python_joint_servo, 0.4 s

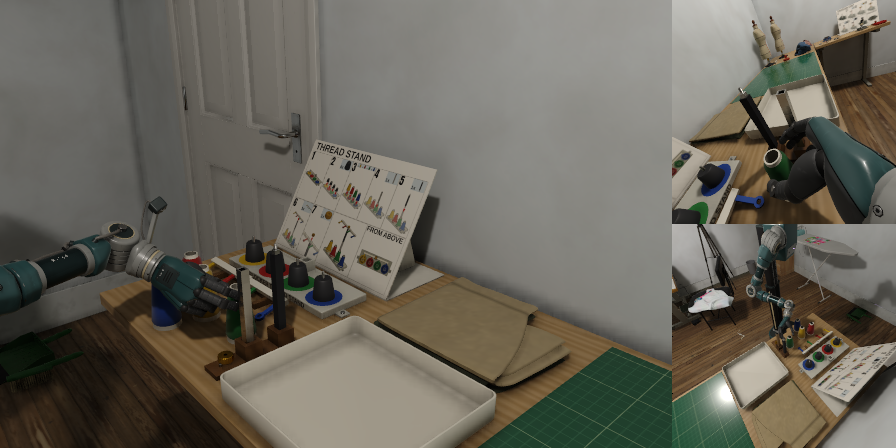R joints -28 20 10 112 -41 -75 154, 327 -486 880, 68 -47 -56, -56 -83 1, 56, tips 14 11 124, 24 82 125, 6 83 125, -10 40 66, -21 39 59. Torso joints 806. Base. Camera -473 -1095 1384, 84 41 -35, 43 -90 -2
arm.servo_j([-0.492, 0.355, 0.178, 1.963, -0.718, -1.315, 2.691])
arm.gripper.move(0.056)
arm.move_thumb(0.014, 0.011, 0.124)
arm.move_index(0.024, 0.082, 0.125)
arm.move_middle(0.006, 0.083, 0.125)
arm.move_ring(-0.010, 0.040, 0.066)
arm.move_little(-0.021, 0.039, 0.059)
torso.move(0.806)
base.move(0.000, 0.000, 0.000)

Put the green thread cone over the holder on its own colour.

arm.servo_j([-0.451, 0.354, 0.163, 1.877, -0.732, -1.277, 2.721])
arm.gripper.move(0.042)
arm.move_thumb(0.015, 0.019, 0.124)
arm.move_index(0.024, 0.075, 0.125)
arm.move_middle(0.006, 0.075, 0.125)
arm.move_little(-0.021, 0.040, 0.059)
